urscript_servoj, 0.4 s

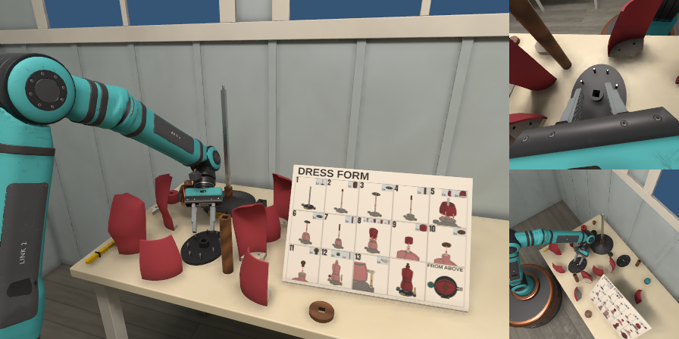R joints 36 14 112 -24 95 -26, 428 -382 61, -73 4 -68, 6 100 0, 40. Base. Camera -428 -456 582, 92 -9 -37, -10 -99 -2
servoj([0.6356, 0.2455, 1.9616, -0.4122, 1.6579, -0.4589])
rq_move(162)
set_base([0.000, 0.000, 0.0000])

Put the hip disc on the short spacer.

servoj([0.6425, 0.2685, 2.0038, -0.4154, 1.5962, -0.4375])
set_base([0.000, 0.000, 0.0001])
